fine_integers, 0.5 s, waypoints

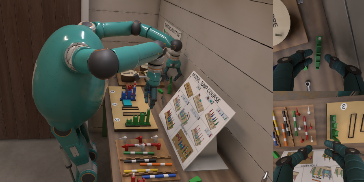R 314 -337 185, 0 0 -100, 0 100 0, 28, tips 0 -23 146, 12 22 146, -12 22 147. L 573 176 86, 7 19 -98, 95 -32 1, 28, tips 0 23 145, 12 -22 147, -12 -22 147. Base. Camera 59 -1272 685, 18 89 -42, 98 -16 9
31408,-33708,18523,8,-31404,45,2804,0,-2330,14560,1151,2182,14628,-1151,2186,14667,57275,17557,8592,-24511,-17639,-2576,2798,0,2307,14533,1151,-2197,14671,-1151,-2206,14661,0,0,0

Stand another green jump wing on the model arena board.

31408,-33714,18511,-7,-31390,61,2858,0,-2377,14559,1152,2194,14623,-1151,2224,14628,57338,17534,4140,-24528,-17654,-2585,2836,0,2336,14540,1151,-2243,14697,-1152,-2149,14666,-1,9,0
